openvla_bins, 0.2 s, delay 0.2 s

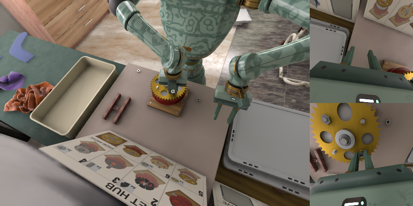R 83 -55 715, 9 49 87, 98 11 -17, 16. L 260 58 596, -7 80 59, -93 -26 24, 40. Base. Camera 755, -9 -49 -87

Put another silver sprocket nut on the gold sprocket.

128 128 128 128 128 128 1 128 128 128 128 128 128 93 128 128 128
